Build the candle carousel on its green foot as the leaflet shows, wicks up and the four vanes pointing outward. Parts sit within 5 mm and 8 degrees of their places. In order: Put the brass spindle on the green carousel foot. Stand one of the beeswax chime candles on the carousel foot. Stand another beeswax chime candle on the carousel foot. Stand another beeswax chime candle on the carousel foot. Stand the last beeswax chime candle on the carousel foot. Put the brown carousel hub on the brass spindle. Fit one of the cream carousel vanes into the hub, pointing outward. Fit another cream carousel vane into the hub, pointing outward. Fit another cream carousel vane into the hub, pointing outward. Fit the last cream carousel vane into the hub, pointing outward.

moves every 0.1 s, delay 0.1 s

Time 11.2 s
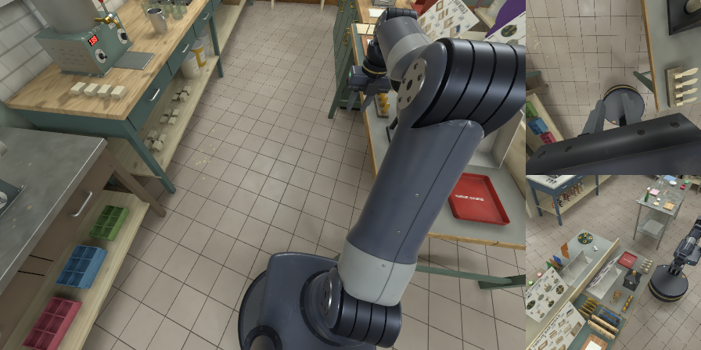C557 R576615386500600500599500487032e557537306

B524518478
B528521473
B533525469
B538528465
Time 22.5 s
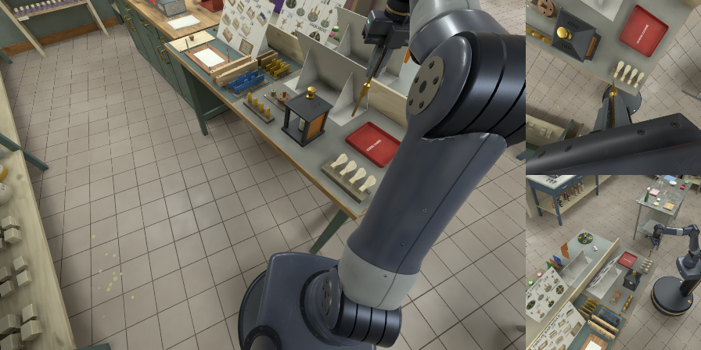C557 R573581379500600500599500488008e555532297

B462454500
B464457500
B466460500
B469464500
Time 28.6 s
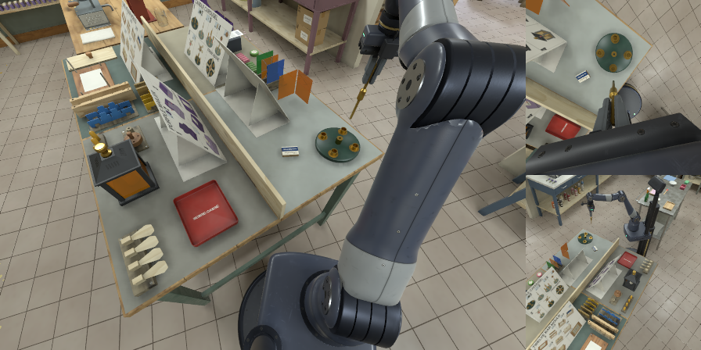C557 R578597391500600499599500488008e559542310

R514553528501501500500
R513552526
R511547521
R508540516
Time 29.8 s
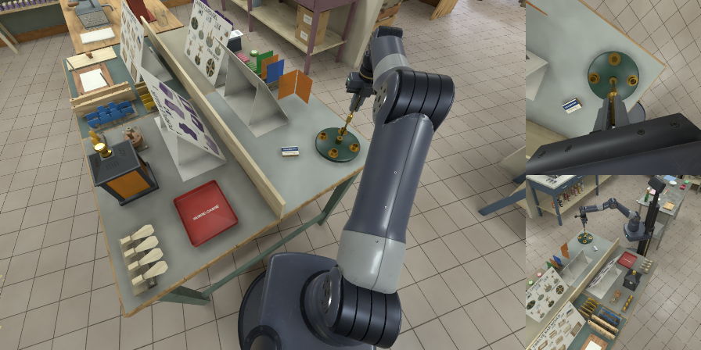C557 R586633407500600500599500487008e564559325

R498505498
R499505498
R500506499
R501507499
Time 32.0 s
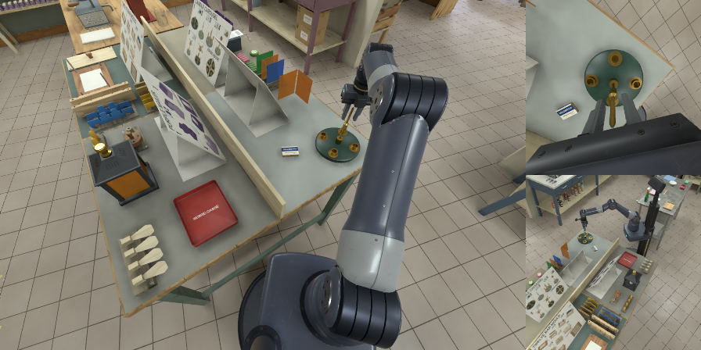C557 R585643407500600500599500487032e564561327

R501492498
R501478498
R500465499
R500455499
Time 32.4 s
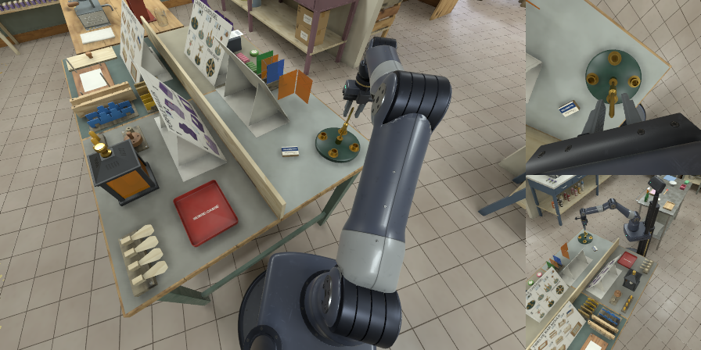C557 R585635407500600500599500487032e564559326

R497460494500500500508
R493472486
R488488477499499500500
R484498469
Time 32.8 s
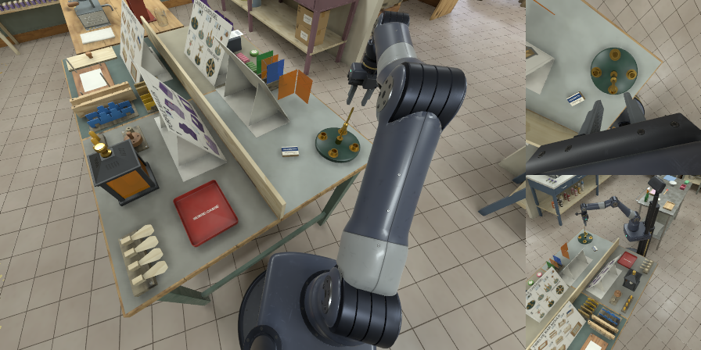C557 R582623401500600500599500488040e562551320

R483503466500499500500
R485505470500499500500
R488504477500499500500
R492503483
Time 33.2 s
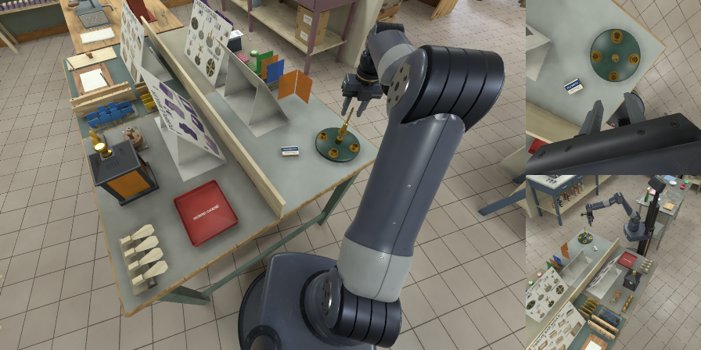C557 R576625389500600500599500489040e558541309

R495501489
hold
R500499498
hold
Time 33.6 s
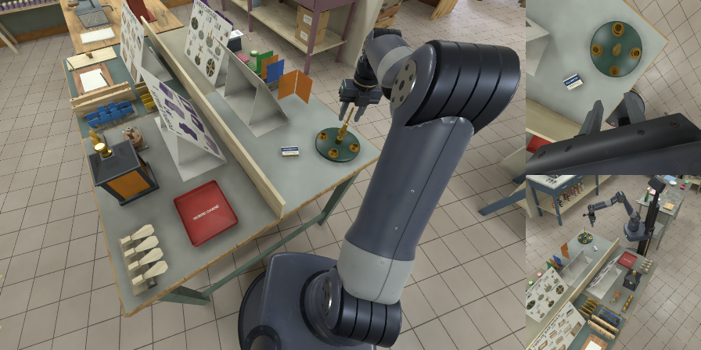C557 R574625387500600500599500489040e557539307

hold
B499501500
B496503500
B492507500
B487512500
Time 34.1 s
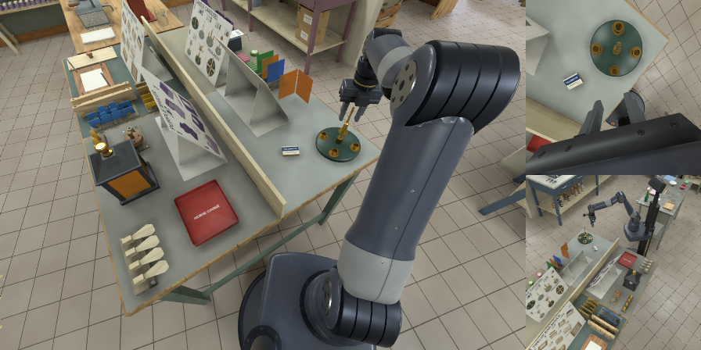C557 R574625386500600500599500489040e557539307

B482516501
B478519501
B474522500
B470525500
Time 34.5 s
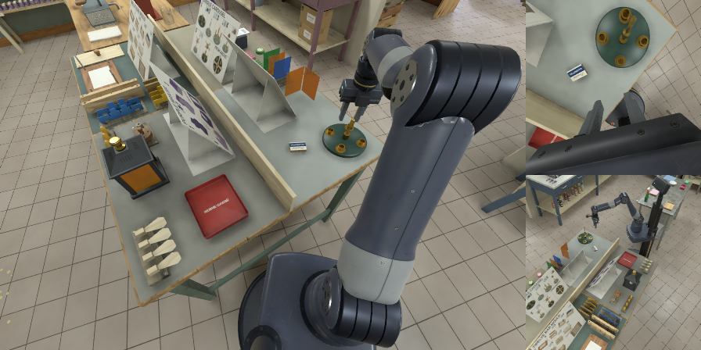C557 R574625386500600500599500489040e557539307

B467528501
B463533501
B460535501
B456538501
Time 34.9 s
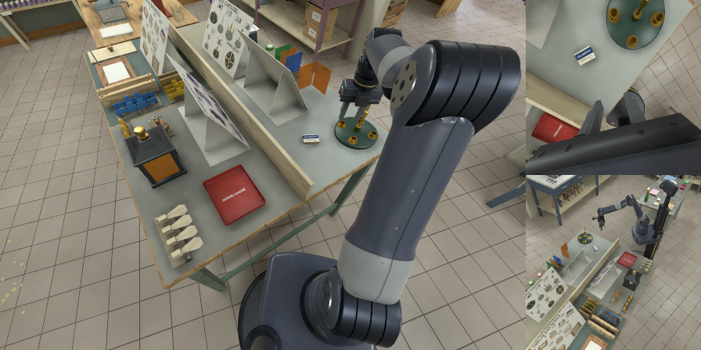C558 R574625386500600500599500489040e557539307

B454540501
B453541501
B450543502
B448545502
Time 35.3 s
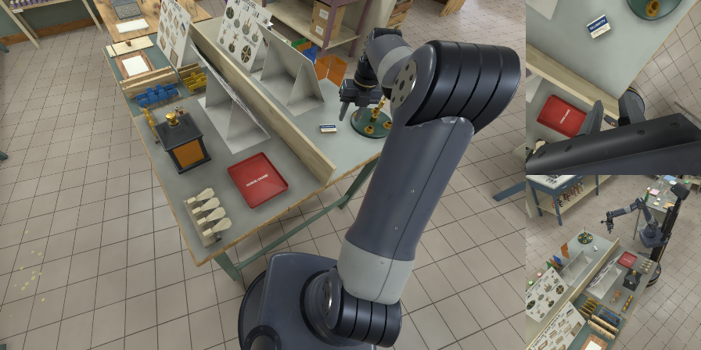C557 R574625386500600500599500489040e557539307

B447546501
B446547501
B445548501
B445548501
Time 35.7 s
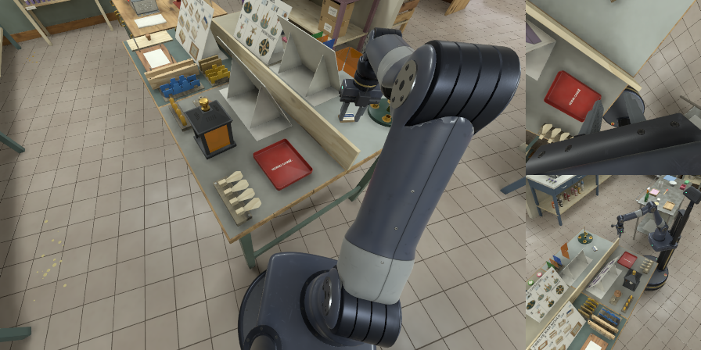C557 R574625387500600500599500489040e557539307

B445547502
B446546502
B447545501
B448546501
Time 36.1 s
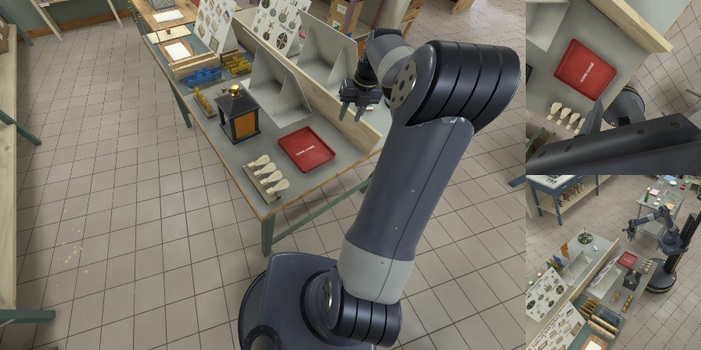C557 R574625387500600500599500489040e557539307

B451543501
B452542501
B453540501
B456538501
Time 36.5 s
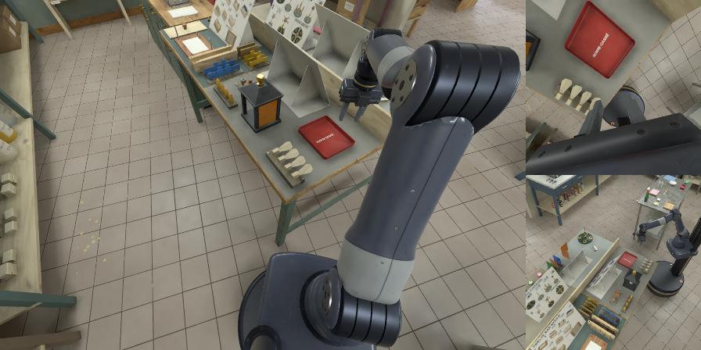C557 R575625387500600500599500489040e557539307

B459535501
B463532501
B466529501
B470526501
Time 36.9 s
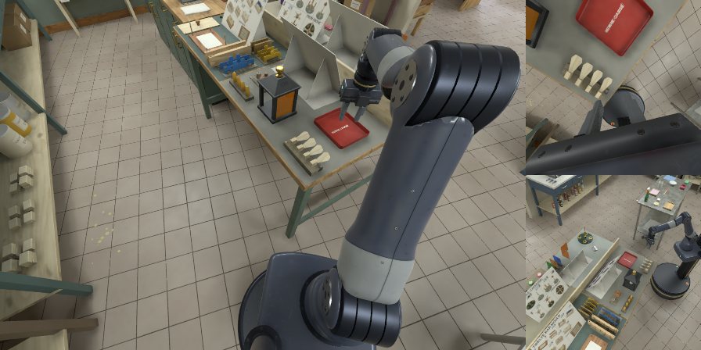C557 R575625387500600500599500489040e557539307

B474523501
B478520501
B482516500
B487511500
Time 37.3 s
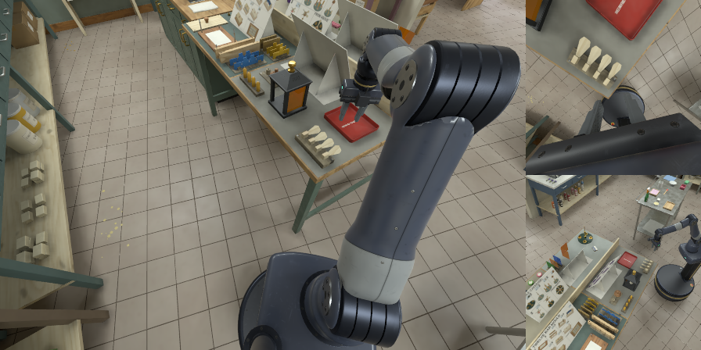C557 R575625387500600500599500489040e557539307

B491507500
B496504500
B501503501
B508507503
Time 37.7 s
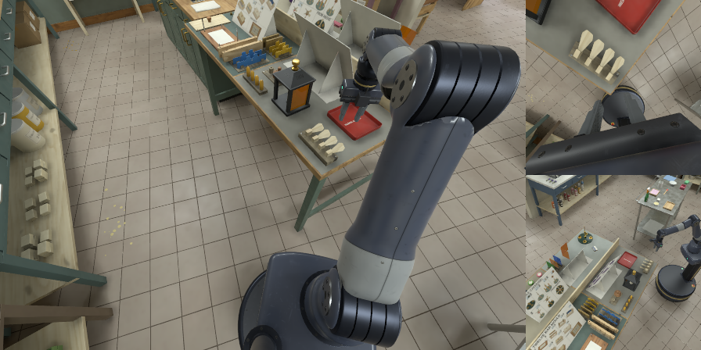C557 R574625387500600500599500489040e557539308

B515514505
B523521508
B530527510
B536532512
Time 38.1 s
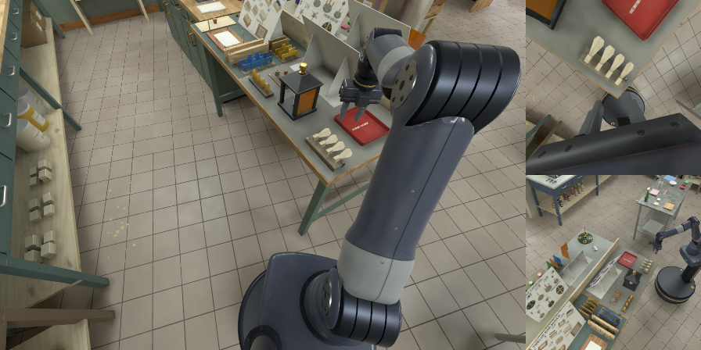C557 R574625387500600500599500489040e557539308

B540536514
B543540515
B547544516
B548544517
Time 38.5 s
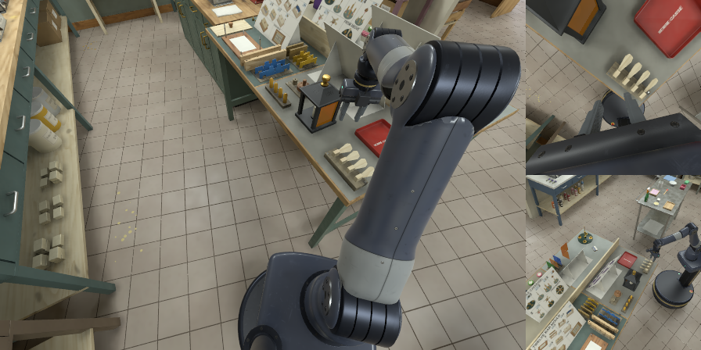C557 R574625387500600500599500489040e557539307

B549545517
B547544517
B546543516
B543539515
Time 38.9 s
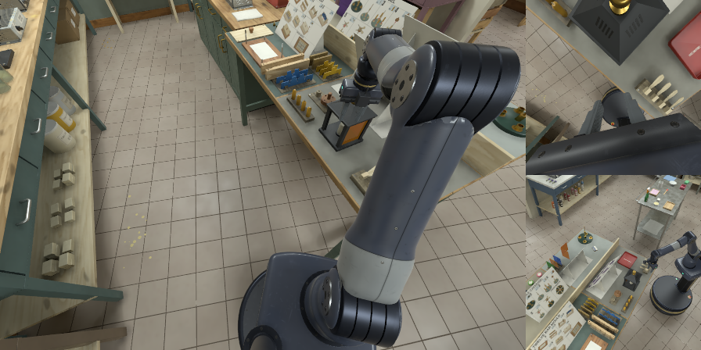C557 R574625387500600500599500489040e557539307

B538535513
B533531512
B527525509
B520517507
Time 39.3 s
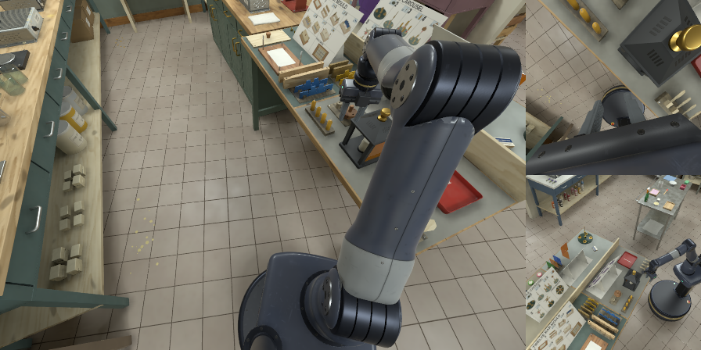C558 R575625386500600500599500489040e557539306

B513511505
hold
hold
hold
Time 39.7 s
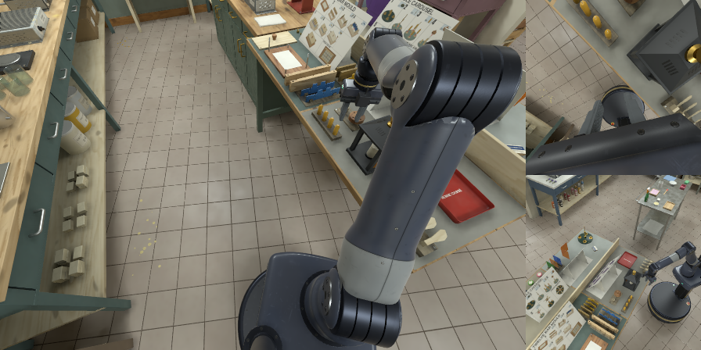C557 R575625386500600500599500489040e557539307

hold
hold
hold
hold
R503499508
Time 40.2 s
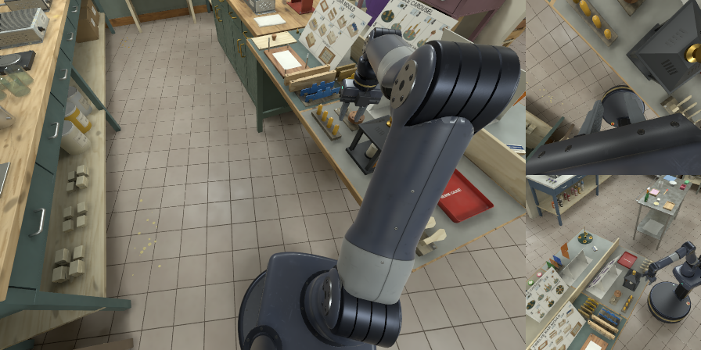C557 R574625387500600500599500489040e557539307

R506500518
R509511530
R511523538
R512531541
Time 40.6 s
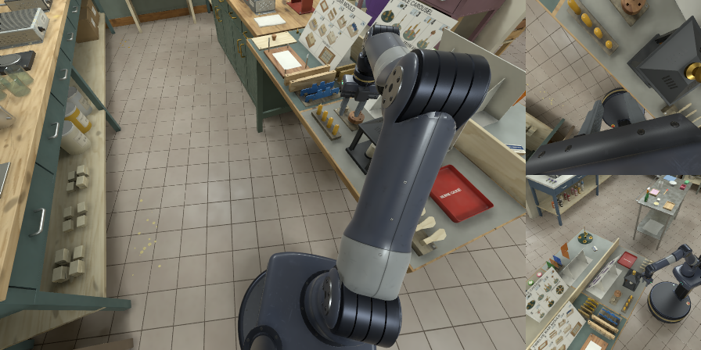C557 R578630399500600499599500489040e560550319

R512532538
R511535535
R510538531
R507537523
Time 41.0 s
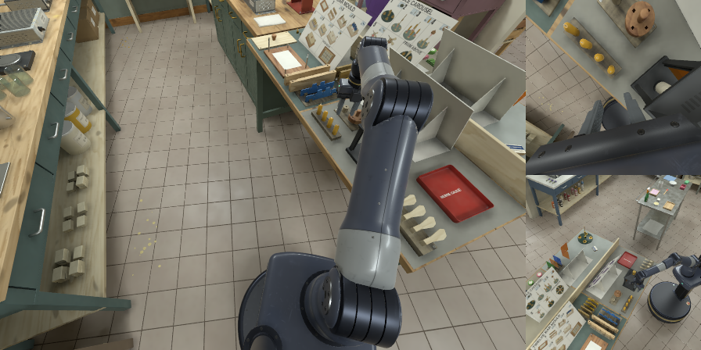C557 R583646415500600499599500489040e564571333

R504533515
R502526508
R501517503
R501508500
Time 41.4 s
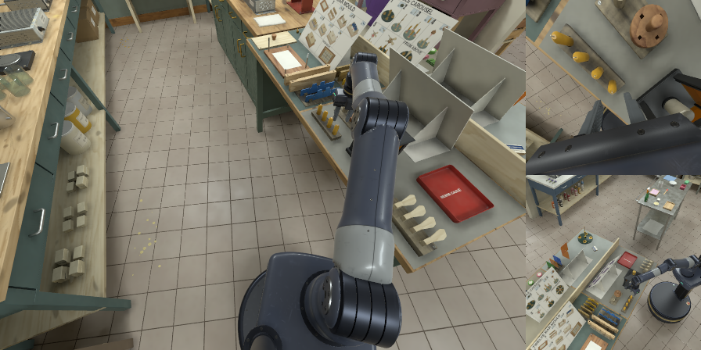C557 R584658419500600500599500489040e565582338

hold
hold
hold
R500501502
R499505504
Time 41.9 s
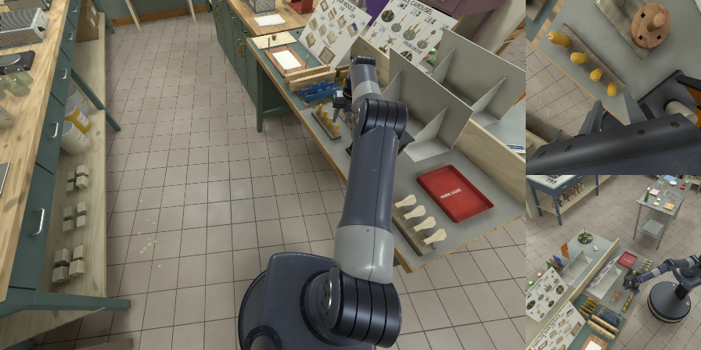C557 R584659419500600500599500489040e565583338

R499511503
R500516500
R500520499
R500523499
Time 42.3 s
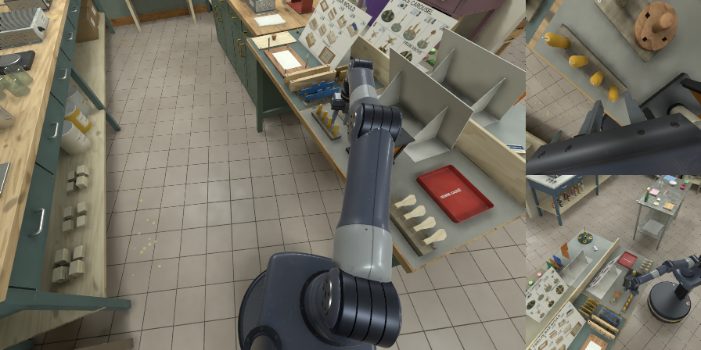C557 R584665421500600500599500489040e565588340

R500519500
R500512499
R500506499
hold
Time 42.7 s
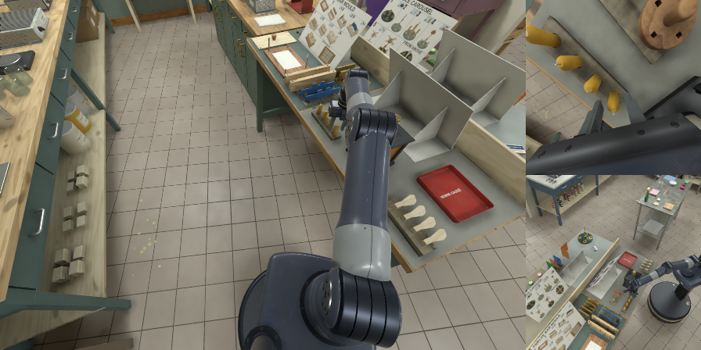C557 R584672421500600500599500489040e565591341

hold
R500499499501501500476
hold
R501499499500500500500
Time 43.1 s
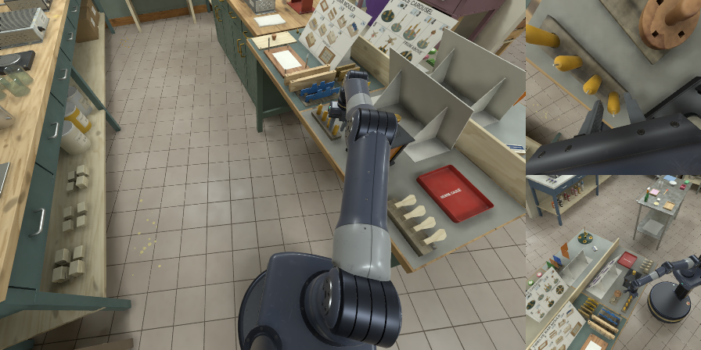C557 R584673421500600500599500489032e565590341

R501499499
hold
hold
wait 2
R500495499
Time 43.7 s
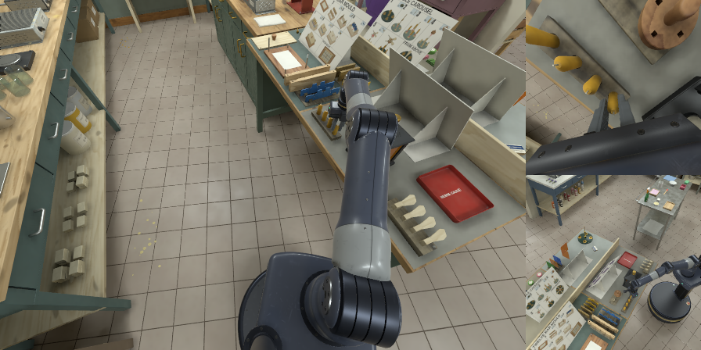C557 R584672421500600500599500489019e565591341

R500490498
R500485499
R500483499
R500480499
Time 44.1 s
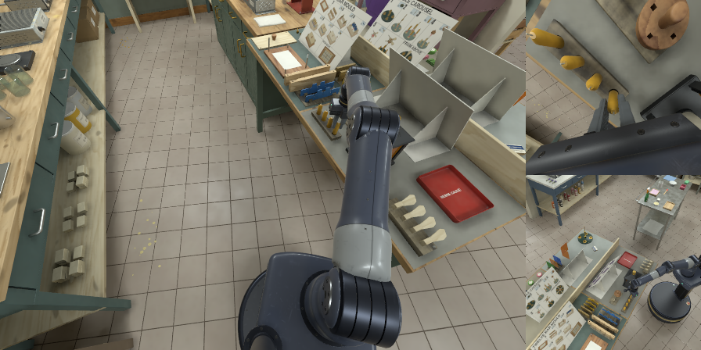C557 R584667421500600500599500489019e565588340

R500475497500501501500
R498469491500505501500
R496466482500511500500
R493465468500518500500
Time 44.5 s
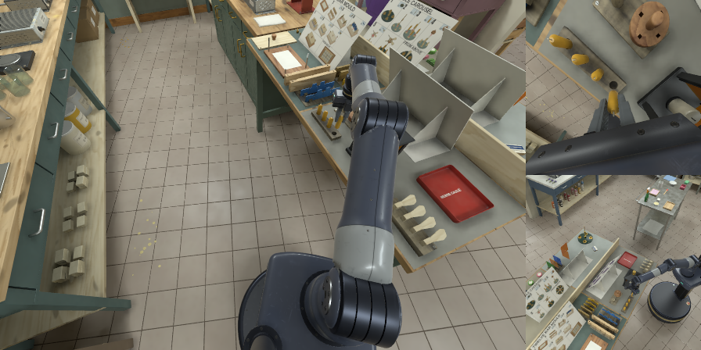C558 R583654417500600501598500480019e564576336

R490466457499525500500
R488469449499529500500
R487473447499531501500
R487476446499530501500
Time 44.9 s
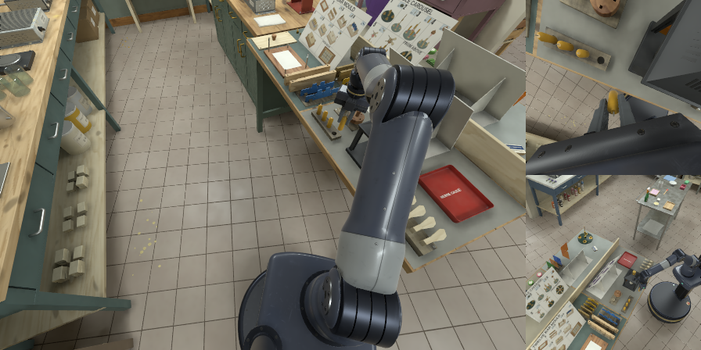C557 R578641397500600501581501442019e560550319

R488478447499527500500
R488480452499522500500
R490484461499515501500
R493488471499508501500
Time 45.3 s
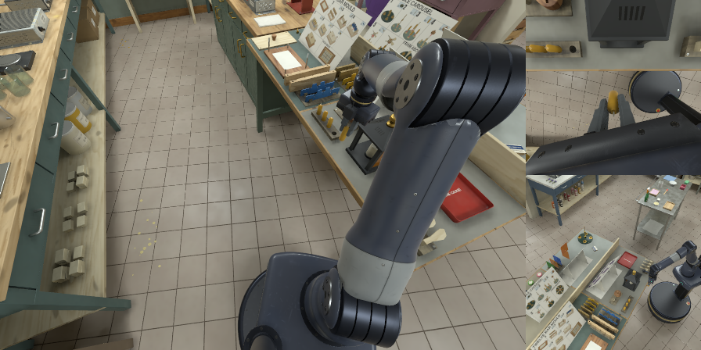C557 R573632377500600501558501418019e556535302

R496492480499503500500
R498496490
hold
hold
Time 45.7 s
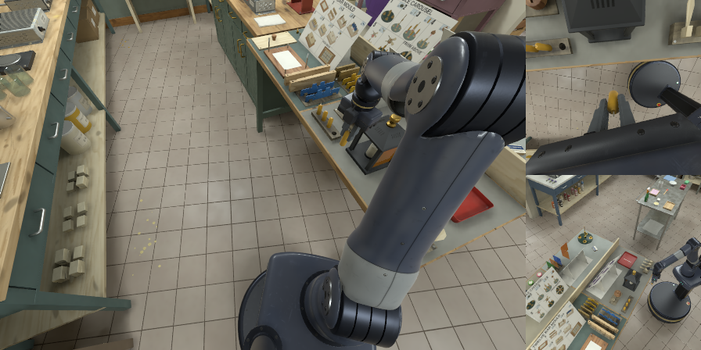C557 R571630372500600500556500417019e555533297

hold
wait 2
B498498499
B494493497
R501499498 B487486495
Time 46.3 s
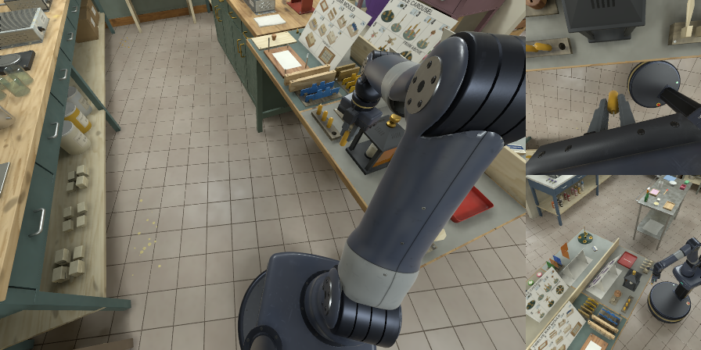C558 R572630372500600500556500417019e556533297

B479479492
B472472490
B466466487
B462462485
